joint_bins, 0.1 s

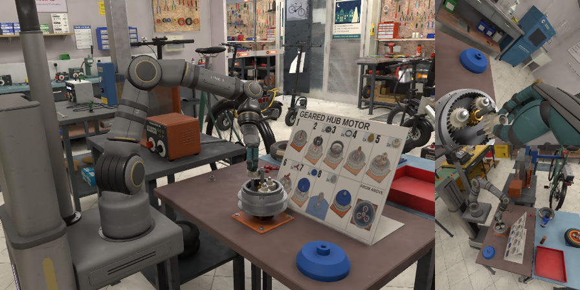R joints -34 22 -50 97 -17 88 120, 389 -142 160, -2 -2 -100, -69 -72 3, 11, tips 12 26 104, 18 51 106, 3 49 104. Torso joints 466. Base. Camera -260 -860 520, 57 77 -29, 80 -60 -4

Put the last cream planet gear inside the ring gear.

129 130 128 126 130 130 128 0 128 129 128 128 128 128 128 128 128 128 128 128 128
